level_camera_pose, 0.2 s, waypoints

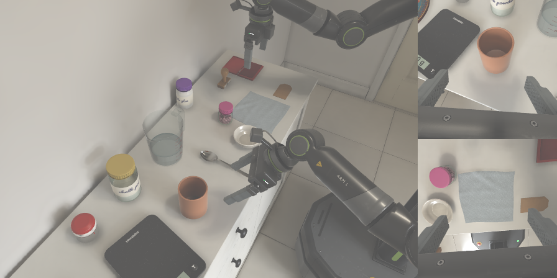R 157 639 948, 0 100 0, 50 0 87, 110. L 67 697 489, -69 72 4, 20 14 97, 106. Camera 1664, 1 74 67, 100 -1 0
R539660487500600500550500587110 L517674372431572504520514597106

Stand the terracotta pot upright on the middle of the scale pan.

L509679375438578501511507599106
